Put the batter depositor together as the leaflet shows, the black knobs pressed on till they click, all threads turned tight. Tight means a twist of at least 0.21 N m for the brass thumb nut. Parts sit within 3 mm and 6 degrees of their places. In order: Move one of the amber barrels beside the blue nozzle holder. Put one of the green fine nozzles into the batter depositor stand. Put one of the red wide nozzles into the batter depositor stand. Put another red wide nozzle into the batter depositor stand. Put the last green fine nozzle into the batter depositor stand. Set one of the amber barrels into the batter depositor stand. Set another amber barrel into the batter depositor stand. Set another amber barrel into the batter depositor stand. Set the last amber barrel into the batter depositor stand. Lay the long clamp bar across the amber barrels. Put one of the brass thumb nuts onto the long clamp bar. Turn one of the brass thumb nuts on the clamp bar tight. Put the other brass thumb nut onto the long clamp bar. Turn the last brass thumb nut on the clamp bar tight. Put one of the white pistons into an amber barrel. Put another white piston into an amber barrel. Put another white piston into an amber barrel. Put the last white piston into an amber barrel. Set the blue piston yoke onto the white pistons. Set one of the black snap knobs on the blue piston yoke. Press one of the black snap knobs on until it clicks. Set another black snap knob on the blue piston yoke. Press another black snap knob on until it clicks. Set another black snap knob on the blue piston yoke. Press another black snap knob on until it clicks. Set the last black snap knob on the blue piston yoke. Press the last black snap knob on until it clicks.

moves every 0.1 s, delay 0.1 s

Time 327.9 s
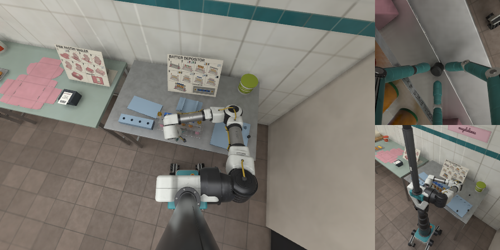C569 R482766336511595531407521470030t500479699i519511699m481511700e560686334 E500569

hold
hold
Rt500503500i498499500m503498500
Rt500505500i493496500m505497500
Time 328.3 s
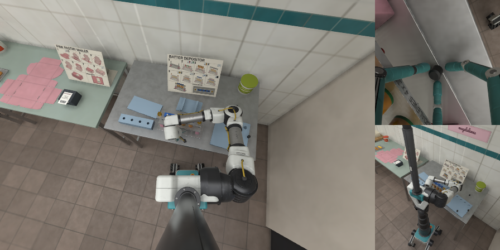C569 R483768336511595531407520470030t500479699i519511699m481511700e560686334 E500569

Rt500505500i492495500m505497500
Rt500505500i496498500m505497500
Rt500502500m503498499
Rt500508497i491495496m511494495
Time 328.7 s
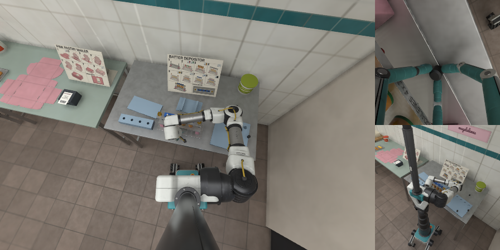C569 R483768336511595531407520470020t500483700i513507700m485509700e561686334 E500569

Rt500514494i483490492m519489491
Rt500518493i478488490m522485490
Rm520485491
Rm520484491
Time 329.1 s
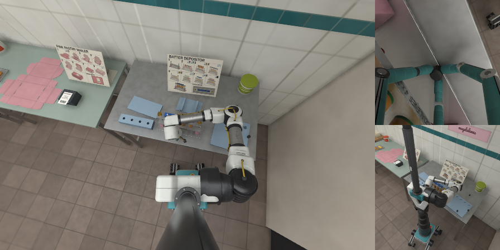C569 R483768336511595531407520470016t500485699i511506698m488509699e561686334 E500569

hold
hold
R499492499
R499483499
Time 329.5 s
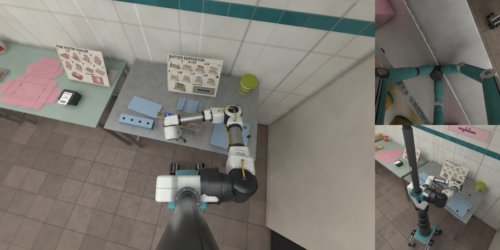C569 R483768336511595531407520470016t500485699i511506698m488509699e561686334 E500569

R498467499
R499453499
R499439499m519483491
R499431499e500464511
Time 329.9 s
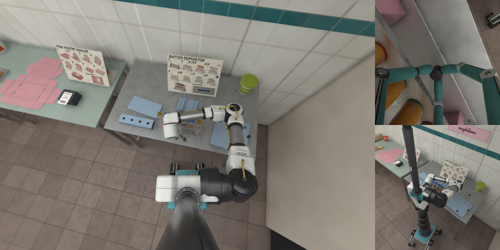C569 R483757336510595531407520470016t500485699i511506698m488509699e561683335 E500569

R499427499
R499427499499500500500
R498434501496500501500e501454507
R497444503492500502500e507457505
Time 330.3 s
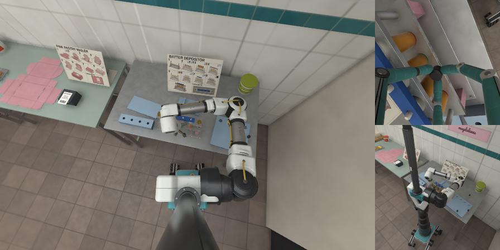C569 R483734336510595530407520470016t500485699i511506698m487508699e560671338 E500569

R496460506486500504500
R495473508481499506500
R493481512479498507500
R489484516480497507500e511498498
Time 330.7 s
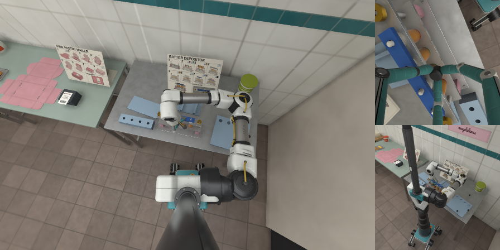C569 R481722338505599515406510467016t500485699i510506698m487508699e563661340 E500569

R475483526486495504500e491485503
R464483535493493502500e473477506
R461489535504492500500e466478506
R465496528512493499500i481489491e470484504
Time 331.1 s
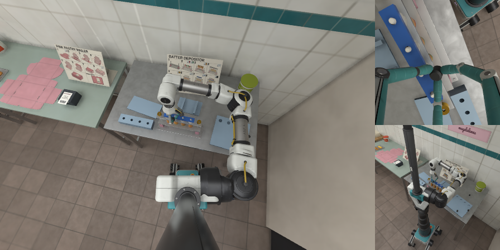C569 R473716345501600500408501460016t500485699i510506698m487508699e561657340 E500569

R475501518518495499500
R482503511520496499500
R488503506517497499500
R492503504513498499500
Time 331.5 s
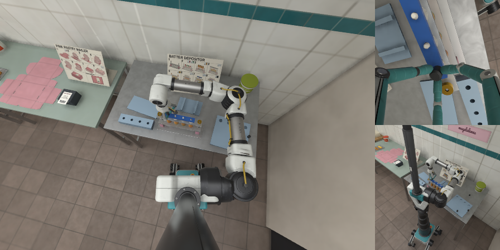C569 R466716353502598518411509456016t500485699i510506698m487508699e553652341 E500569

hold
R497500500504500500500
hold
hold
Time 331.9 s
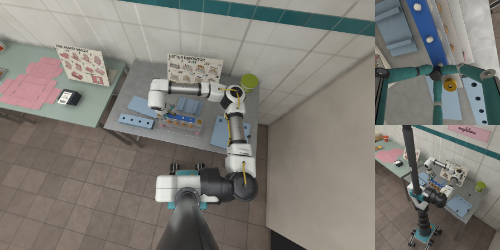C569 R464717355502596526411514456016t500485699i510506698m487508699e551650341 E500569

hold
R499500499i482488492m520483490
R499502499
R499504498501500499500
R499506498
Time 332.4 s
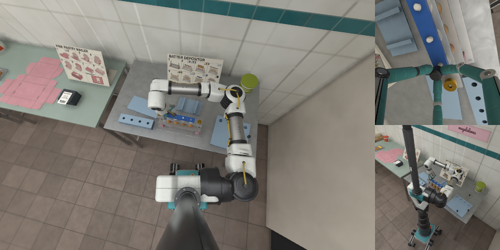C569 R464717355502596527411514456016t500485699i510506698m487508699e551650341 E500569

R499507497502500499500
R499507498501500499500
R499507498
R499507499
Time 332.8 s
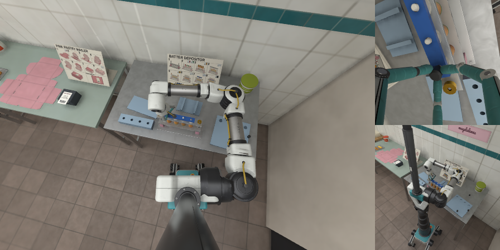C569 R464719354503596528411516456016t500485699i511506698m487508699e551651341 E500569

R499506499t500509497i490494496m511490495
Rt500501500i499499500m501499500
Rt500499500i501500500m499501500
Rt500499500i501501500m499501500
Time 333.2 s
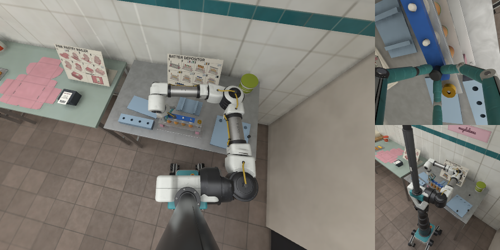C569 R464722354503596528412516456018t500483699i511506698m486508699e550652341 E500569

Rt500499500i501501500m499501500
Rt500498500i502501500m498501500
Rt500497500i503501500m497501500
Ri504502500
Ri504503500m498501500
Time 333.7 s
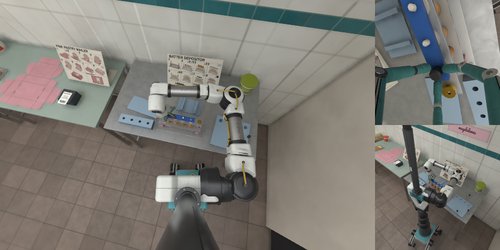C569 R464722354503596528412516456025t500480699i514508699m483510699e550652341 E500569

Rt500499500
R499498499i502502501
R499496499
R499494499
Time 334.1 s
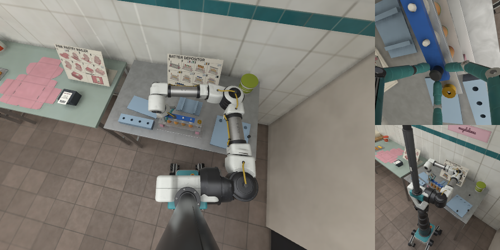C569 R464722354503596528412516456030t500478699i518511699m481511700e550652341 E500569

R499492499i501500500
R499492499t500499500
R498491500498500500500
R498492502492500501500
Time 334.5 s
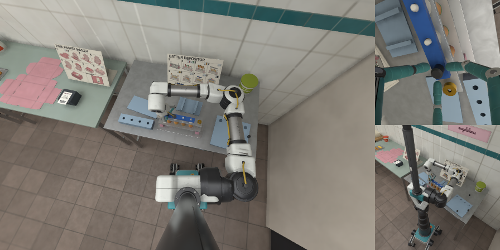C569 R464720354503596528412516456032t500478699i519511700m481511700e550651341 E500569

R498493504485500502500
R499494505481500502500
R499494506481500502500
R499495504484500502500
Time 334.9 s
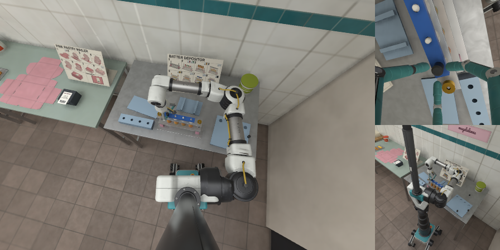C569 R464718355502599515411509455032t500477699i520511700m481511700e551653341 E500569

R499497502489500501500
hold
hold
hold
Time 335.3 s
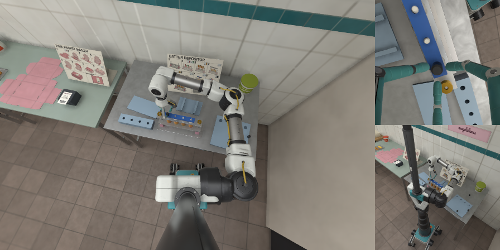C569 R464717355500600501411500454032t500477699i520511700m481511700e551655341 E500569

R498499499500500500500
hold
Ri499499500m501499500
Rt500504500i496497500m504497500
R499499500
Rt500504500i495498500m505498500
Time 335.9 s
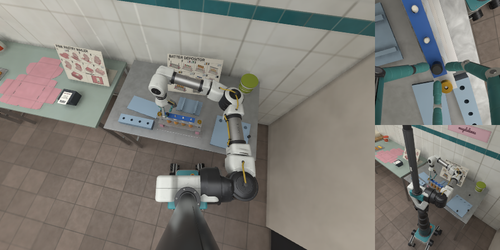C569 R464717355500600500411500454029t500478699i518510700m482510700e551655341 E500569

Rt500504500i495498500m505498500
Rt500504500i495498500m504498500
Rt500504500i496497500m504497500
R499502499t500504500i496497500m504497500
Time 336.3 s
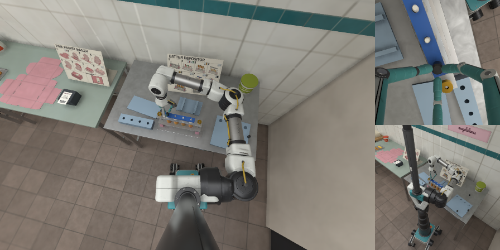C569 R464717355500600500411500454016t500484699i512507700m488507700e551655341 E500569

R499506499t500504500i496497500m504497500
R499509498t500504500i495498500m505498500
R499509498t500504500i495498500m505498500
R499509500t500504501m501500500
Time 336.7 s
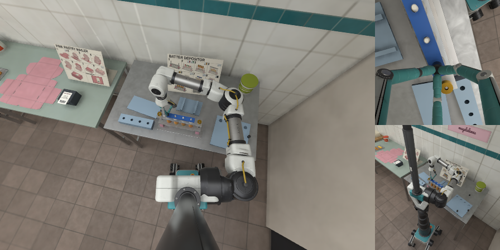C569 R464718355500600500411500454004t500490699i507503699m493504700e551656341 E500569

Rt500499500i496498500
R500503501t500502499i497499499m505498498
R499497500t500507497i491495497m511494496
R500494500
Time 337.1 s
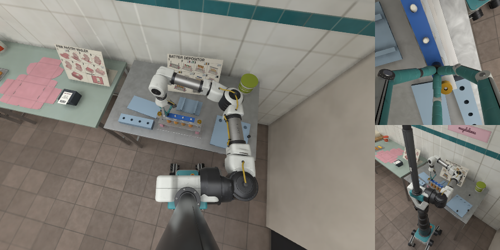C569 R463718356500600500411500454004t500490699i506503699m493503700e550656342 E500569

R500493499
Rt500505498i492496497m509495496
Rt500498501i501501501m501500500
Rt500502501i498500501m502499500
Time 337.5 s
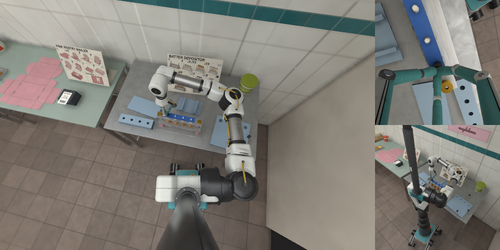C569 R464717356500600500411500454000t500493698i504501699m496502699e551655341 E500569

hold
Rt500505500
R500496498t500496499i504503499m496503499
R501491498t500490499i509506499m491505499
R509488495t500485499i514508499m487508499
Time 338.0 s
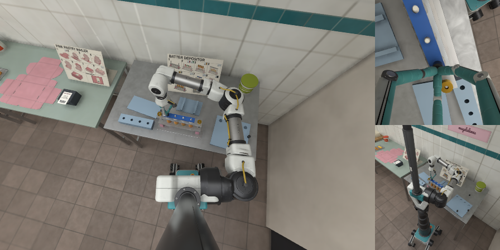C569 R464716355500600500411500454001t500493700i506503700m494504700e551655341 E500569

R524489489t500488500i512507500m488507500
R540494483m493504500
R554499478
R561502475
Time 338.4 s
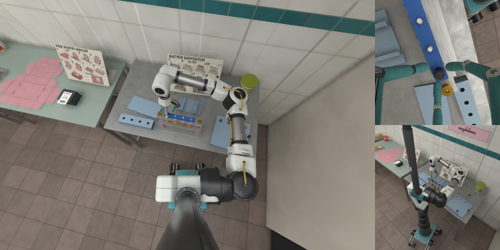C569 R471713353500600500411500454034t500477699i520512699m480512699e558654340 E500569

R565504473
R565504473
R565505473
R565506473
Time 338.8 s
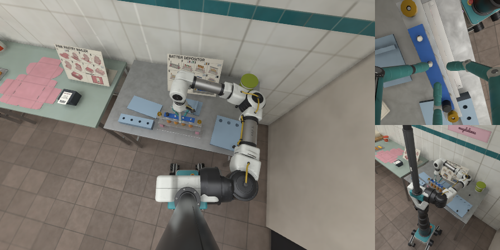C569 R491714345499600501411500454035t500477699i521512699m479512699e578656336 E500569

R565507473
R564510473
R563514473
R562519474
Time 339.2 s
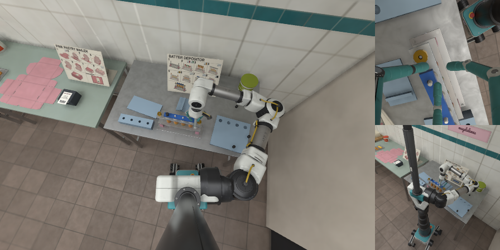C569 R512717337499600501411500454035t500477699i521512699m479512699e599658326 E500569

R560524475
R558529475
R557533476
R557534476
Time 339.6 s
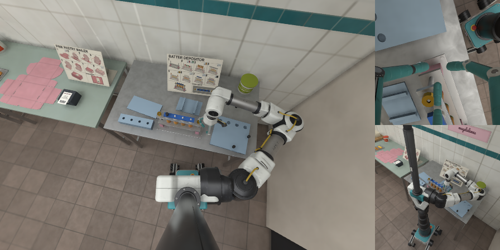C569 R532724329499600500411500454035t500477699i521512699m479512699e618661309 E500569

R556535476
R556535476
R556535477
R556535477
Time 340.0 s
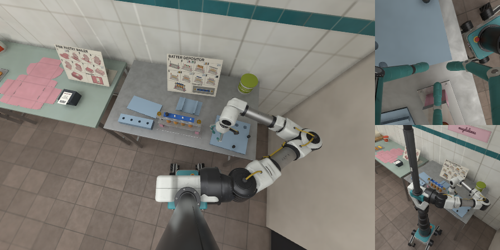C569 R550736322500600500411500454035t500477699i521512699m479512699e632663288 E500569

R556535477
R554534477
R552531478
R544527481
